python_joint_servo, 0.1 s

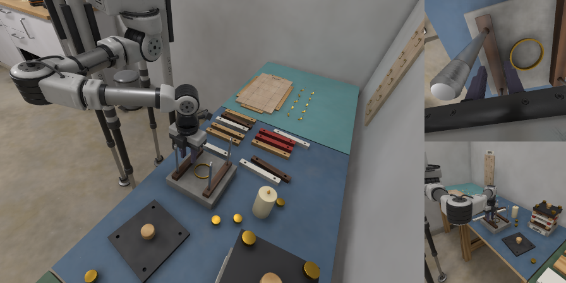R joints 77 91 -96 132 -94 85 -52, 590 -68 81, 1 0 -100, 95 31 1, 31. Torso joints 655. Base. Camera 985 -347 613, -52 51 -69, 66 75 6
arm.servo_j([1.342, 1.583, -1.671, 2.307, -1.635, 1.485, -0.914])
arm.gripper.move(0.031)
torso.move(0.655)
base.move(0.000, 0.000, 0.000)

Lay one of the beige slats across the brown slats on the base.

arm.servo_j([1.347, 1.651, -1.532, 2.309, -1.491, 1.543, -0.888])
